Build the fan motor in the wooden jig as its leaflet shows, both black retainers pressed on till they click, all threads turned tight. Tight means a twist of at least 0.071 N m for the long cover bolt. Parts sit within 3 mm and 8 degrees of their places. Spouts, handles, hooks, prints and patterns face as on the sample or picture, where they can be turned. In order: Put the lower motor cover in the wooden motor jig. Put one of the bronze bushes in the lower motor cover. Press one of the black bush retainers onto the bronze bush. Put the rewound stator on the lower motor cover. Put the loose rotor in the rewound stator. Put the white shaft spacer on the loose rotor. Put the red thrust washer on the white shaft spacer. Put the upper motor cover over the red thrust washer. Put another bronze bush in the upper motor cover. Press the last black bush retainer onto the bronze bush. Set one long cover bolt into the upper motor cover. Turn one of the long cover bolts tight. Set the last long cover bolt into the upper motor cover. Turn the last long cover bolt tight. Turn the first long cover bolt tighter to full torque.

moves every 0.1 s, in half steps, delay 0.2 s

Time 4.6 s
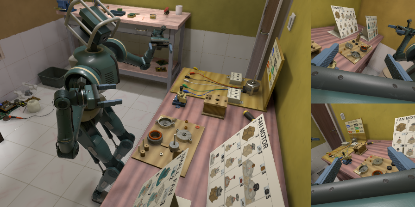C535 R462626451594507534534501406110e400697436 L510627567510515402401492489110e480684648

hold
R500496500 L500494500
R500482500e500482500 L500482500e500482500
R500466500e501466502 L500466500e498466501
R500454500e501454497 L500454500e500456500
R500448500e499448491 L500450500e507452500
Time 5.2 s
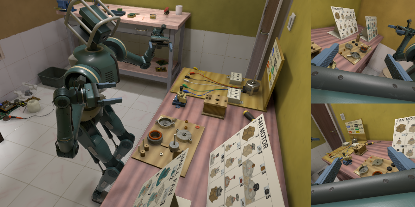C535 R462622451594507534534502406110e400695436 L510624567510515402401492489110e480682648

R500452500e499452494 L500454500e504454500
R500458500e500458500 L500458500e500458500
R500462500e499462503 L500460500e498460501
R500466500e501466506 L500466500e496464500
